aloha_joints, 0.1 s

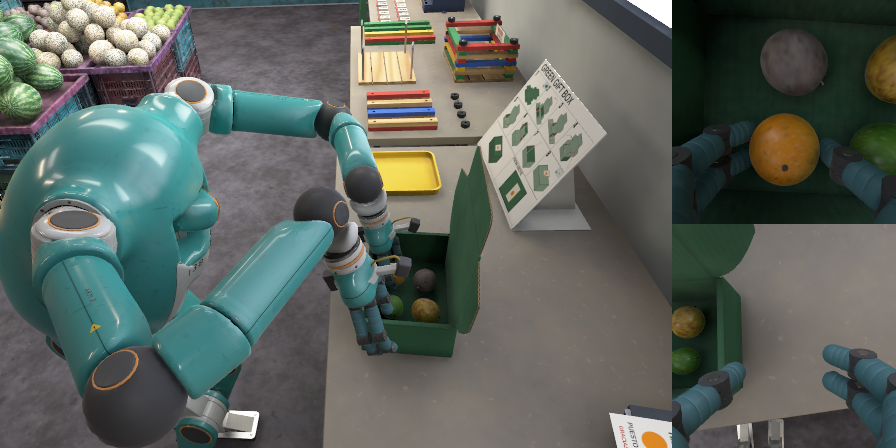R joints 102 76 -62 119 -100 85 -22, 526 -209 180, 37 1 -93, -1 -100 -1, 59, tips 0 -39 145, 12 38 147, -12 38 146. L joints 91 42 -63 101 -118 91 -14, 535 51 40, 27 0 -96, 0 -100 0, 45, tips 0 33 145, 12 -29 147, -12 -29 146. Torso joints 405. Base. Camera 535 -711 790, -12 77 -63, 99 12 -4
[1.595, 0.724, -1.104, 1.771, -2.065, 1.590, -0.240, 0.36, 0.000, 0.033, 0.145, 0.012, -0.029, 0.147, -0.012, -0.029, 0.146, 1.776, 1.335, -1.083, 2.075, -1.739, 1.487, -0.386, 0.47, 0.000, -0.039, 0.145, 0.012, 0.038, 0.147, -0.012, 0.038, 0.146, 0.405, 0.000, 0.000, 0.000]

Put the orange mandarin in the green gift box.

[1.584, 0.723, -1.111, 1.767, -2.077, 1.577, -0.242, 0.24, 0.000, 0.024, 0.143, 0.012, -0.022, 0.145, -0.012, -0.024, 0.145, 1.775, 1.335, -1.084, 2.075, -1.739, 1.486, -0.386, 0.47, 0.000, -0.039, 0.145, 0.012, 0.038, 0.147, -0.012, 0.038, 0.146, 0.405, 0.000, 0.000, 0.000]
